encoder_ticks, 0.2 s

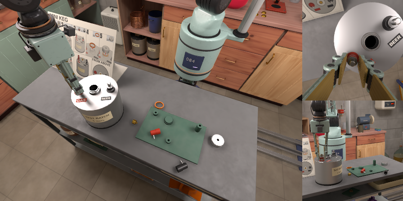R joints 29 37 99 0 44 -5, 723 -377 208, 0 0 -100, 39 92 0, 30. Torso joints 153. Camera 960 50 671, -53 -22 -82, -40 92 1
2372,2471,3170,2045,2550,1986,30,153

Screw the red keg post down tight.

2373,2470,3170,2046,2549,1763,30,153
